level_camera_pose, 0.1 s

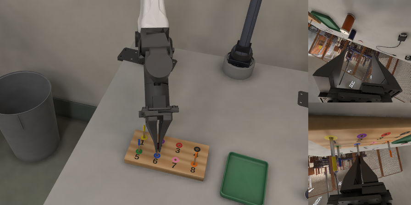R 28 635 482, 6 59 -80, 100 0 8, 4. L 505 584 465, -54 54 -64, 83 22 -51, 75. Camera 1539, 2 71 71, 100 -3 0
R507659370506559420600500508004 L626646366446554436583522449075

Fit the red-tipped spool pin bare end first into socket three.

R507656370506559420600500508000
